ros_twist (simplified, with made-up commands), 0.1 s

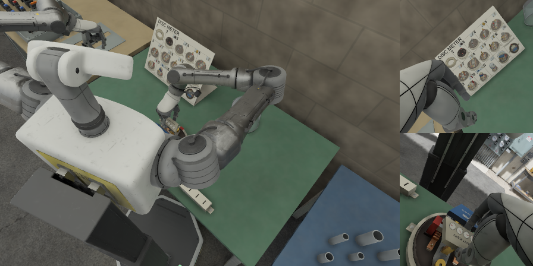R 384 24 150, -2 0 -100, -93 37 2, 21, tips 14 25 134, 16 76 135, 7 48 68, -11 47 60. L 526 440 314, 0 0 -100, -87 50 0, 12, tips 15 -31 134, 16 -71 135, 7 -47 80, -11 -43 71. Base. Camera -140 -338 1044, 50 21 -84, 39 -92 1

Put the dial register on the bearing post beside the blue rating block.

right_twist: {linear: {x: 0.000, y: 0.000, z: 0.000}, angular: {x: 0.00, y: 0.00, z: 0.00}}
right_gripper: {position: 0.005}
right_thumb: {thumb_x: 0.000, thumb_y: -0.051, thumb_z: 0.008}
right_index: {index_x: -0.003, index_y: 0.055, index_z: 0.009}
right_middle: {middle_x: 0.000, middle_y: 0.000, middle_z: 0.000}
right_ring: {ring_x: 0.000, ring_y: 0.000, ring_z: 0.000}
left_twist: {linear: {x: 0.000, y: 0.000, z: 0.000}, angular: {x: 0.00, y: 0.00, z: 0.00}}
left_gripper: {position: 0.012}
left_thumb: {thumb_x: 0.000, thumb_y: 0.000, thumb_z: 0.000}
left_index: {index_x: 0.000, index_y: 0.000, index_z: 0.000}
left_middle: {middle_x: 0.000, middle_y: 0.000, middle_z: 0.000}
left_ring: {ring_x: 0.000, ring_y: 0.000, ring_z: 0.000}
cmd_vel: {linear: {x: 0.000, y: 0.000}, angular: {z: 0.00}}
